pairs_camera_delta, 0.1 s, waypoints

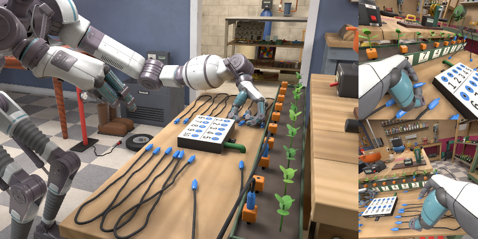R -145 -42 697, 39 52 76, 81 20 -56, 50, tips 22 10 154, 21 106 154, 9 55 93. L 216 18 1069, -42 89 -17, -75 -23 62, 11, tips 25 -35 134, 26 -80 136, 9 -54 93. Base. Camera 409, 0 -93 -37

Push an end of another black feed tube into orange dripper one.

R: position x=+1 y=+0 z=-1 rotation rx=-0.5 ry=-0.5 rz=-0.2 grip=+1 thumb thumb_x=+0 thumb_y=+0 thumb_z=+0 index index_x=+0 index_y=-1 index_z=+0 middle middle_x=+0 middle_y=+0 middle_z=+0 | L: position x=+1 y=+0 z=+1 rotation rx=-0.1 ry=-3.2 rz=-1.3 grip=-4 thumb thumb_x=-1 thumb_y=-3 thumb_z=+0 index index_x=+1 index_y=+3 index_z=+0 middle middle_x=+0 middle_y=-1 middle_z=+0 | base forward=+0 left=+0 turn_left=+0.0
